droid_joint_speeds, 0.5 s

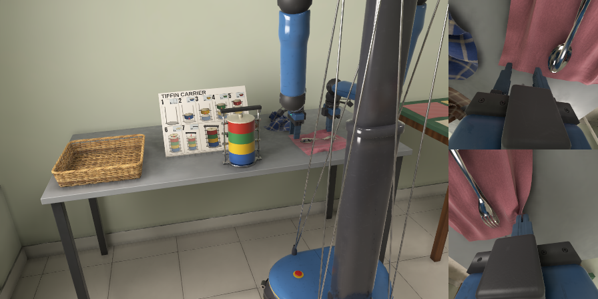R joints -12 0 88 -1 -84 -77, 440 -142 35, 7 0 -100, 100 -1 7, 2. L joints -27 5 82 -2 -83 -64, 436 46 31, 7 0 -100, -100 1 -7, 46. Torso joints 806. Base. Camera -1108 702 715, 89 -17 -42, -21 -98 -4

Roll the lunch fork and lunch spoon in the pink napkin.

[0.00, 0.00, 0.00, 0.00, 0.00, 0.00, 0.96, 0.05, 0.19, -0.30, 0.06, -0.01, -0.05, 0.51, 0.000, 0.000, 0.000, 0.000]
